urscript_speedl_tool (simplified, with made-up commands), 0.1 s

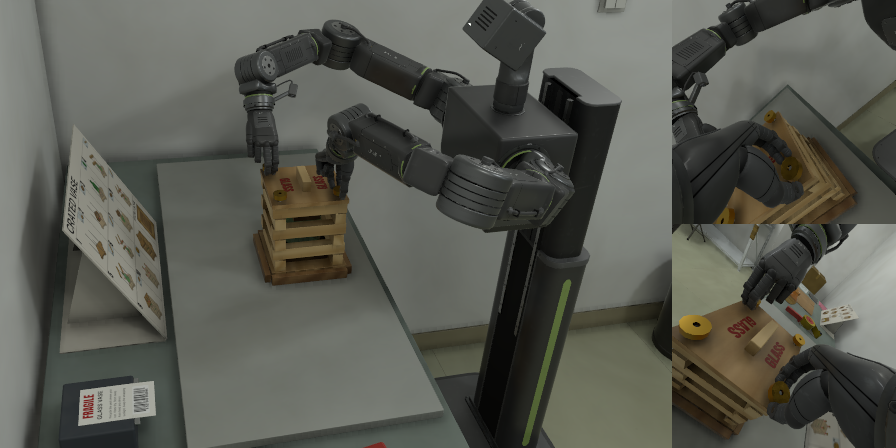R -104 733 1393, 0 100 1, 21 1 -98, 22, tips 12 22 104, 20 56 105, 6 56 105, -8 34 55, -18 32 50. L 43 729 1304, 1 100 -2, 28 -2 -96, 32, tips 13 -17 104, 20 -62 105, 5 -61 105, -8 -34 51, -18 -33 45. Base. Camera 1788, 3 53 85, 100 -5 0

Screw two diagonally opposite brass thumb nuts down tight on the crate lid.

right: speedl(in_tool([0.005, -0.007, 0.004, 0.01, -0.01, 2.00]), a=5)
right: rq_move(233)
right: set_thumb([0.000, 0.018, -0.003])
right: set_index([0.000, 0.000, 0.000])
right: set_middle([0.000, 0.000, 0.000])
right: set_ring([0.000, 0.000, 0.000])
right: set_little([0.000, 0.000, 0.000])
left: speedl(in_tool([0.009, 0.000, -0.004, 0.02, -0.07, -1.87]), a=5)
left: rq_move(153)
left: set_thumb([0.000, 0.000, 0.000])
left: set_index([0.000, 0.000, 0.000])
left: set_middle([0.000, 0.000, 0.000])
left: set_ring([0.000, 0.000, 0.000])
left: set_little([0.000, 0.000, 0.000])
set_base([0.000, 0.000, 0.00])
